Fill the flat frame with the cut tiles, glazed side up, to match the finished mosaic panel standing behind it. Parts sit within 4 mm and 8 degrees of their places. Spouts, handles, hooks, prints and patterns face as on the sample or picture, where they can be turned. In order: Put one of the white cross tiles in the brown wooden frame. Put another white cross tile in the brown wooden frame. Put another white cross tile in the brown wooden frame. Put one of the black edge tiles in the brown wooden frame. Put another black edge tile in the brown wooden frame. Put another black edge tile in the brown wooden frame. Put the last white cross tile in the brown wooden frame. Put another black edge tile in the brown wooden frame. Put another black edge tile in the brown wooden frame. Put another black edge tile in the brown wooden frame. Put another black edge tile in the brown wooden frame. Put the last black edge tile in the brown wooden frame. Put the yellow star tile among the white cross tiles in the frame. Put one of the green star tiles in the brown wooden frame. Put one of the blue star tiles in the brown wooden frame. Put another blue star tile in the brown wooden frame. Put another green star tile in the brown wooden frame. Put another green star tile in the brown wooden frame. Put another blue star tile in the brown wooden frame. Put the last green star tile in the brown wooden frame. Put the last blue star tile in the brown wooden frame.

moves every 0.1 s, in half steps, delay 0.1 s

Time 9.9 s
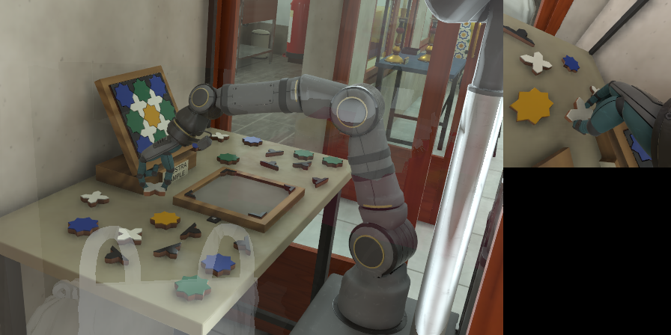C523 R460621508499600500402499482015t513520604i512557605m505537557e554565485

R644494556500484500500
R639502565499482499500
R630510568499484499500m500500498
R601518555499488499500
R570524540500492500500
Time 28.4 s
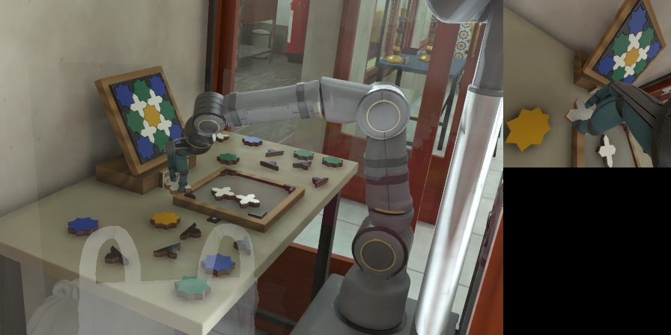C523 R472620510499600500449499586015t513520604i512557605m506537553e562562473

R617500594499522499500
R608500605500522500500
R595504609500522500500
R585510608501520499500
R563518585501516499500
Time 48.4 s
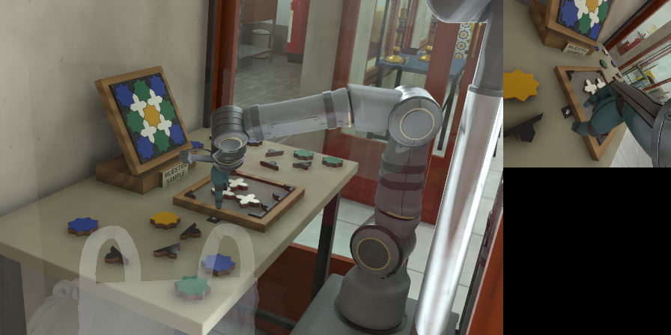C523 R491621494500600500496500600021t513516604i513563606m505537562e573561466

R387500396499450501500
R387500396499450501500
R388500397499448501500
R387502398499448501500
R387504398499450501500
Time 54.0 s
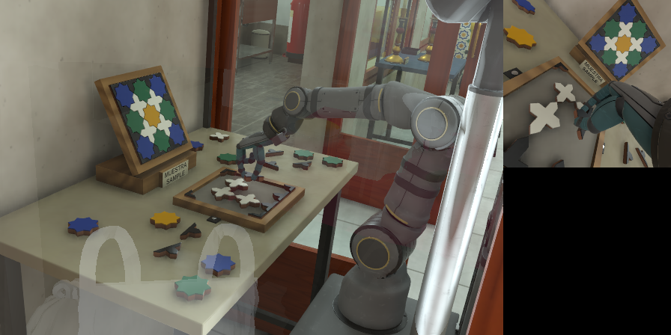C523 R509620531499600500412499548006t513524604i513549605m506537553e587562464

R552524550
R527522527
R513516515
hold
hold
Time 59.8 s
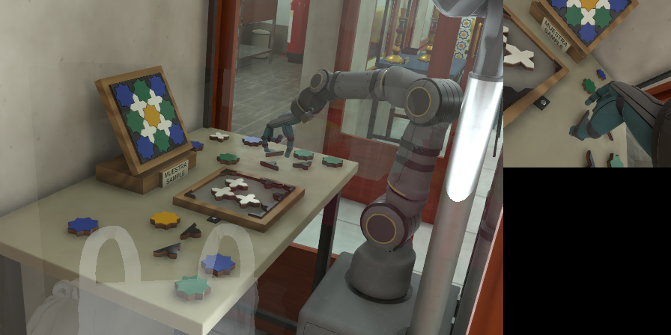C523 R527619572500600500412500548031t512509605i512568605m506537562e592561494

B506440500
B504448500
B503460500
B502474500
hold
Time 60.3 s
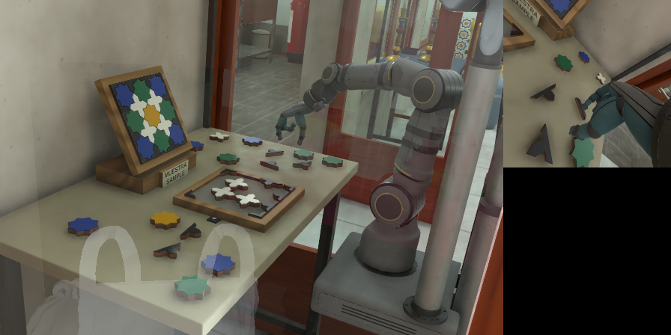C523 R536619597500600500412500548031t512509605i512568605m506537562e602561520

hold
hold
hold
hold
R484500512
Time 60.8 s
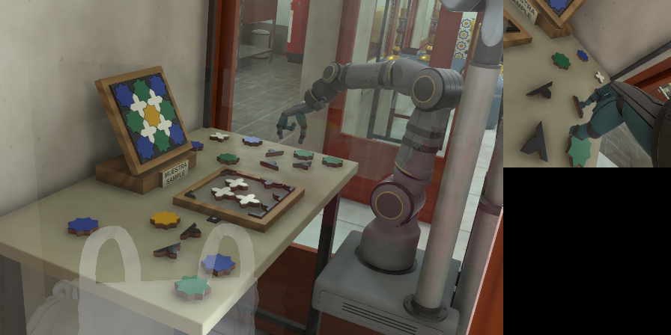C523 R537619598500600500412500548031t512509605i512568605m506537562e603561523

R464500524
R435500546
R412500563
R391500577
R380502583
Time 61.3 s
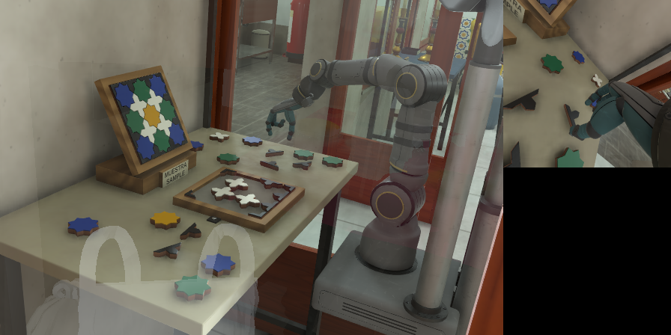C523 R527619605501600500412501548031t512509605i512568605m506537562e595561528

R376502584
R375502586
R376502587
R376506587
R383522583
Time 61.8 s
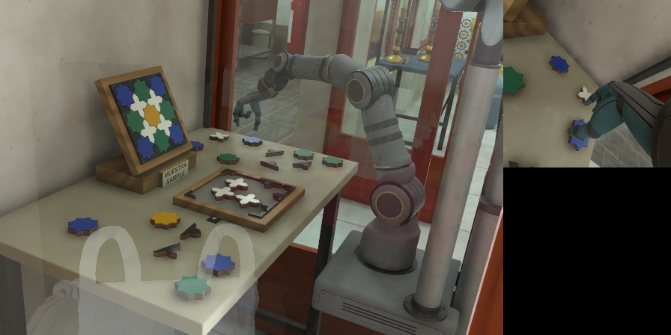C523 R503619621501600499412501548031t512509605i512568605m506537562e573567544

R394540574
R424550553
R455550532
R479538516
R493524507
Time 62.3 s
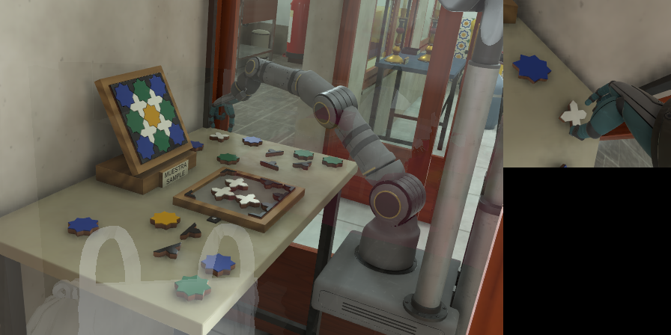C523 R486626632501600499412501548031t512509605i512568605m506537562e558585559

R497514503
hold
hold
hold
R500508500501502501500t500503500i500497500
R500518500t500505500i500495500
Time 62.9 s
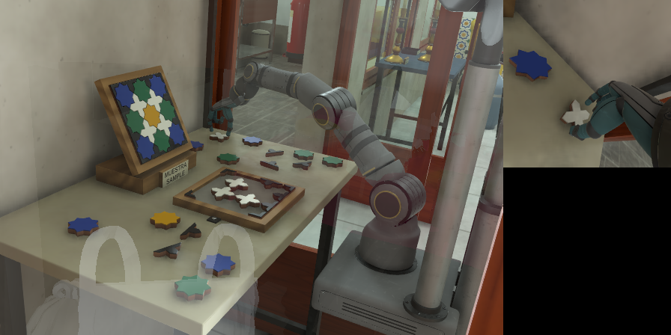C523 R486629633500600500412500548031t512510605i512568605m506537562e557586560

R501522499i500495500
R500520500t500504500i500495500
Rt500504500i500495500
Rt500505500i500495500
Ri500496500
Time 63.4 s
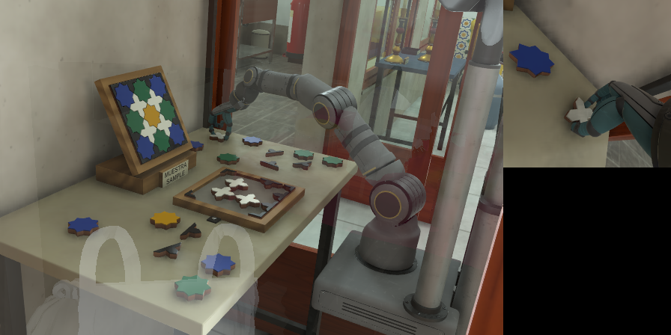C523 R486632633500600500413499549021t513516605i512561605m506537562e557585559

Rt500505500i500496500
Rt500502500i500495500
R500496500t500504499i500497499
R500480500t500507498i501494498m500500498
R503460494t501509498i502493498m500500497
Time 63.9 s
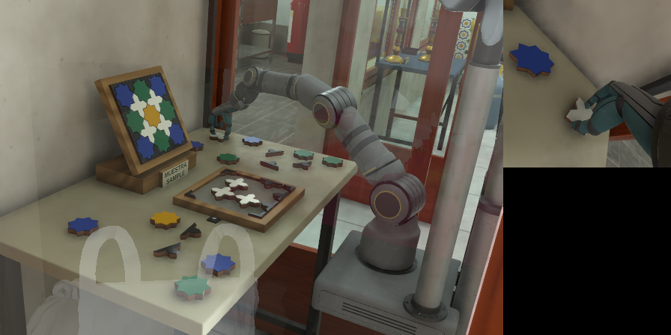C523 R486632633500600500413500549017t513518605i512558605m506537562e557585559

R510440468500506500500t501509498i502492498
R517430437500514500500i501492499m500500497
R527440400500522500500
R536460375500526500500t500507499i500493499m500500497
R541480361500528500500t501508499i501492498
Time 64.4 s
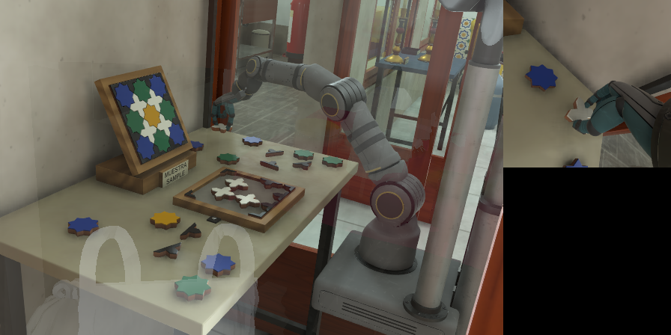C523 R488622623500600501416499555015t513520604i513558605m506537558e560577552

R544492355499530499500t501509499i501490498m500500497
R544498355499530499500t501510498
R542500354497532500500t501511497i501489497m500500498
R542500354499532499500m500500498
R542500354499532499500m500501498
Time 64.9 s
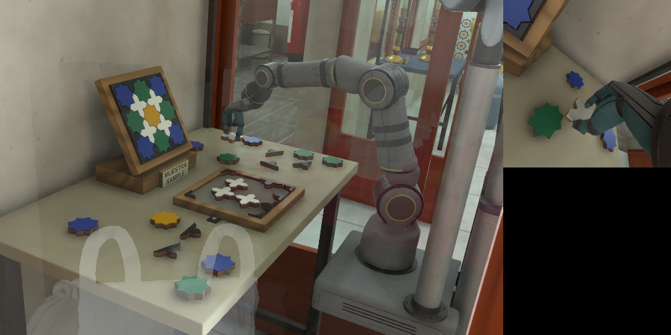C523 R497620595499600500429499571015t513520604i513557605m506537554e577563532

R542500354499530499500
R541498355500530500500
R541498355500532500500
R539496357501532499500
R542498357501532499500
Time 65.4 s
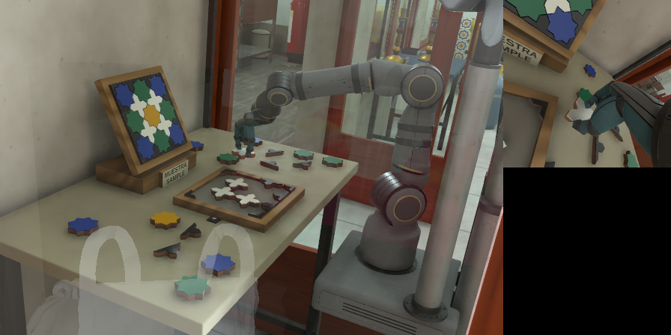C523 R505620566499600500445500584015t513520604i513557605m506538553e597561529

R542498357501532499500
R541504358501532499500
R538508367500530500500
R528516396499524499500
R521522430499516499500
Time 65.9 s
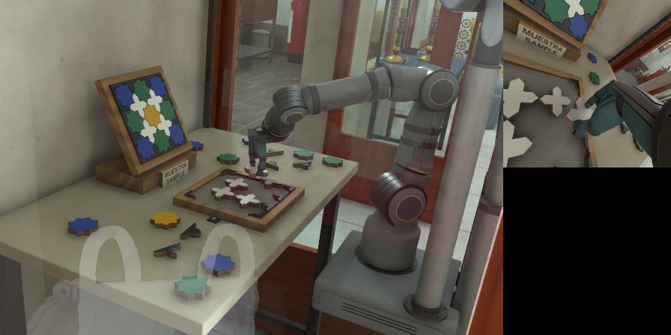C523 R513621539499600501463499593015t513520604i513557605m506538553e602561528

R511522461499510499500
R505518480t500507499i501493499
Rt500505499i501496499m500499501
Rm500499502
hold
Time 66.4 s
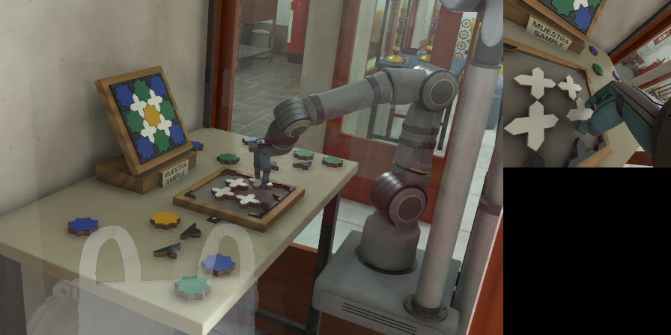C523 R515625531499600501469499595016t513519604i513558605m506538553e601561527

Rt500505499m500500502
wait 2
R501502501
R501506501499500499500
R501514501
R501520501
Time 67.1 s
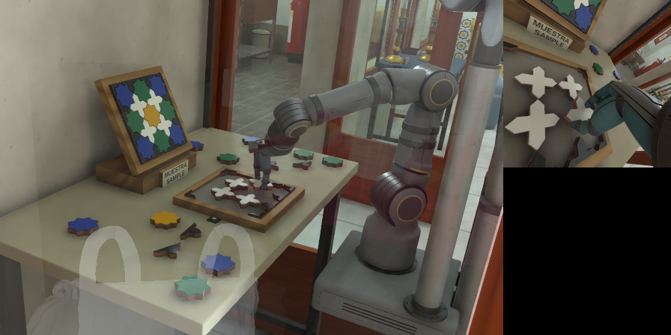C523 R516625531500600500469500595016t513519604i513558605m506537555e600561527

R499522501
R499520501
R499514501
hold
hold
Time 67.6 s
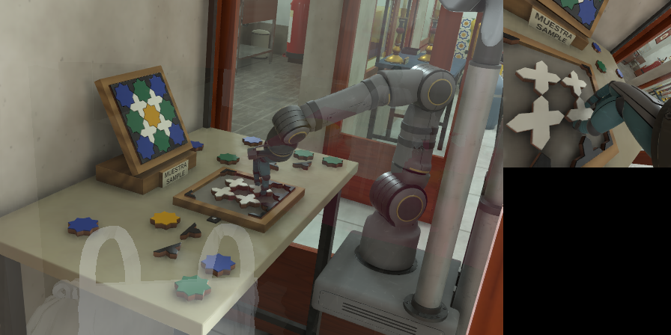C523 R515629531500600500469500595016t513519604i513558605m506537555e599561526

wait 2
Rt500502500i500497500
Rt500499500i500499500
R500502503i500501500
Rt500499500i500502500
Rt500498500i500503500
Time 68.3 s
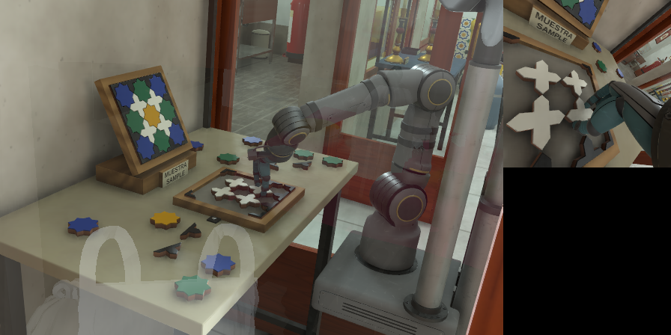C523 R515629531500600500469500595017t513518604i513558605m506537555e599561526

R499498501t500497500i500503500
Rt500493500i500506500m500500503
R500492500t500495500m500499504
R500478503t500497500i500504500m500500505
R498464509500496500500m499500504
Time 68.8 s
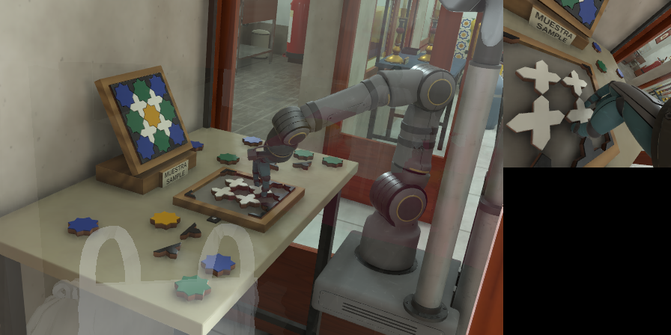C523 R515629531500600500469500595025t513513604i513564605m506537558e599561526

R485456540500486500500i500501500
R473458576500476500500m500500502
R469470613500464500500
R476482635500458500500e525504520
R493492646501454501500e532506524
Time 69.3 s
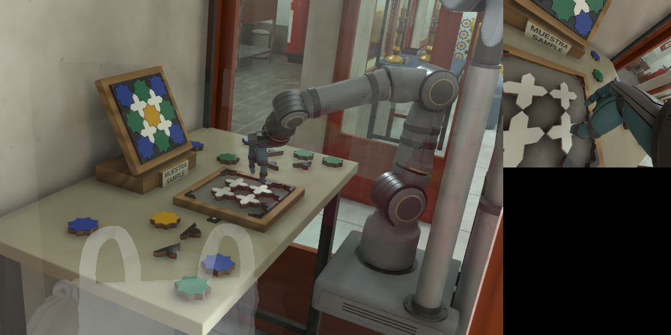C523 R512622540500600500460500591027t513512604i513566605m505537562e602561527

R513496648501454501500e541508527
R533500644501454501500e549512526
R551504639501454501500
R563514629501456501500
R568524615501458501500
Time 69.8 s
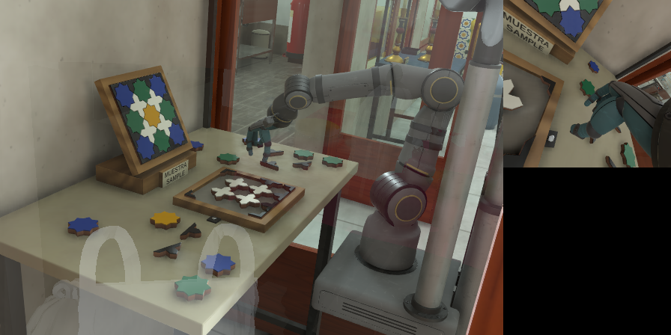C523 R514621568500600500434500575027t513512604i513566605m506537562e609563532

R557536583500468500500
R537540551500480500500
R518534525
R509524511
R503512506501498499500
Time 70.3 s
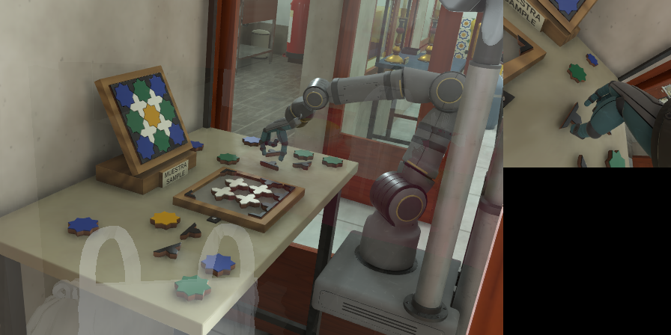C523 R524627583499600499420500560027t513512604i513566605m506537562e617566537

hold
hold
R500500500500500500500
hold
hold
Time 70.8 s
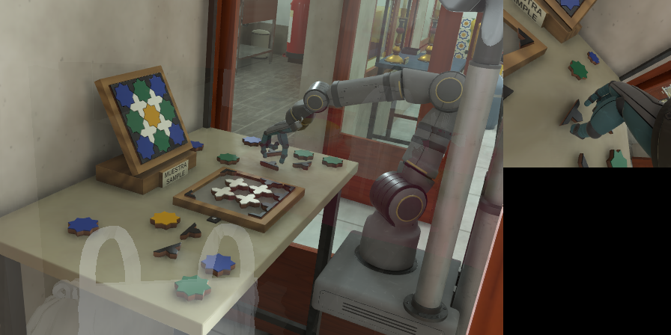C523 R525629584500600500420500559027t513512604i513566605m506537562e617566537

R499510499t500505500i500495500
R499520499
R500524500500502500500t500505500i500495500
R499520501t500504500i500495500
Rt500504500i500495500
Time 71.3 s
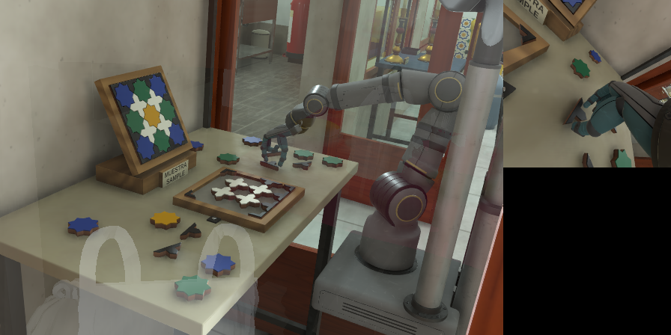C523 R525631584500600500420500560020t513516604i513561605m506537562e616565537

R499506501t500504500i500495500
Rt500504500i500495500
Rt500504500i500495500
Rt500505500i500495500
Rt500505500i500495500
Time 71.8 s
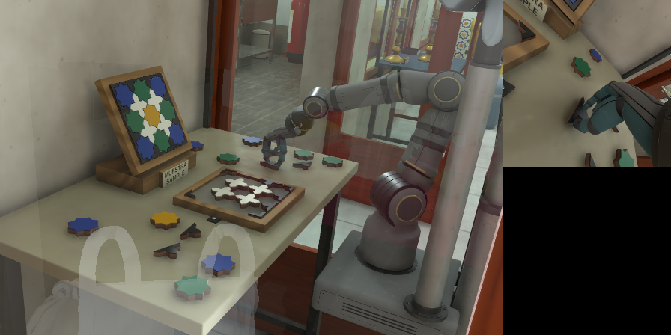C523 R525632584500600500420500560011t513522605i513554605m506537562e615565537

Rt500505500i501494500
Rt500501499i500498499
Rt500505498i501494498m500500499
R500498500t501509497i502491496m500500497
R500482500t501512497i502490497e512506508
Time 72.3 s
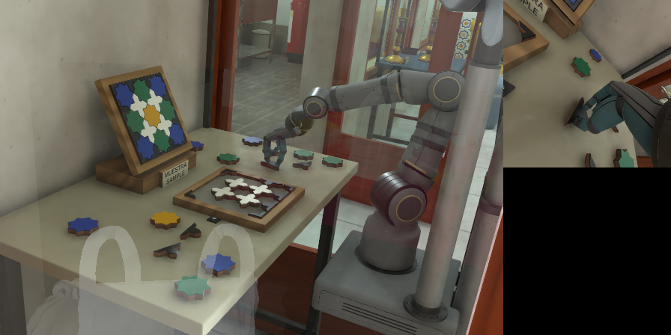C523 R525632584500600500420500560007t513524604i513551605m506537562e615565537

R496460496t501511497m500500497
R483440474500498500500m500500497
R468430443500496500500i501490496
R454442408500492500500m500500497
R443460385500492500500
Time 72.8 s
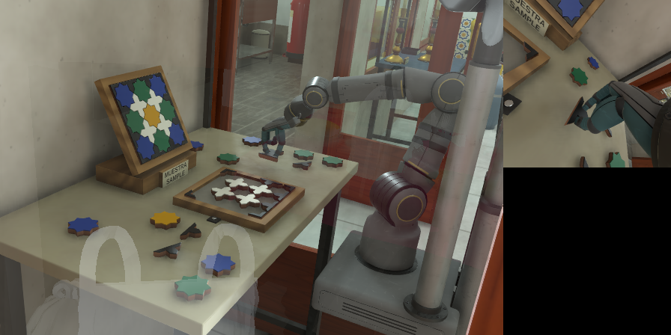C523 R522624579500600500419499559006t513525604i513551605m506537557e617566537

R440480371500490500500
R441492364500490500500m500500498e471488490
R445498359497490500500e470488491
R449502358497490500500e466488490
R454500355497490500500m500501498e461488486
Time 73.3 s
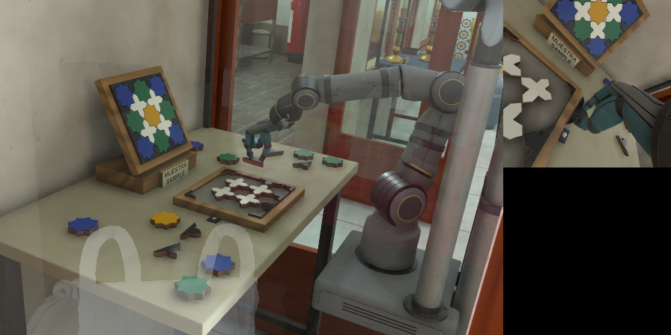C523 R511620553500600500416500554006t513525604i513551605m506537554e613564535

R459500356500490500500e458488483
R466500354500490500500
R470502353500490500500
R479506355499492501500
R483512362499492501500
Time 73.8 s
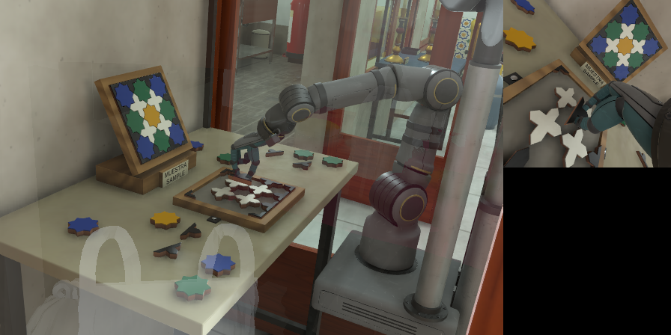C523 R504620525500600501413499549006t513525604i513551605m506538553e605562531

R490518393497494500500
R493524428499494499500
R497522462
R499516483
R501510493
